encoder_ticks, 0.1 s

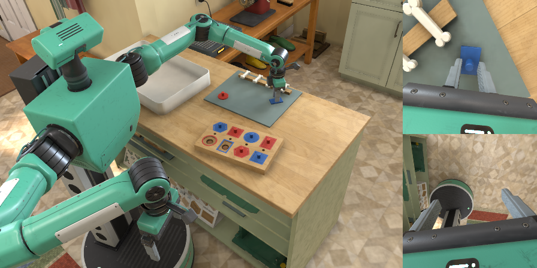R joints 125 60 -107 107 -70 98 -134, 523 -334 1134, 0 0 -100, 0 -100 0, 110. L joints 96 73 -113 78 -85 74 -147, 563 622 856, 0 0 -100, 48 -88 0, 28. Torso joints 602. Base. Camera 850 -691 1882, -35 65 -68, 92 39 -10
3473,2725,832,3263,1257,3165,525,110,3142,2879,764,2939,1085,2888,371,28,602,0,0,2048

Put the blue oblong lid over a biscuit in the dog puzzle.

3473,2725,832,3263,1257,3166,525,110,3140,2878,757,2937,1087,2879,370,28,601,0,0,2048
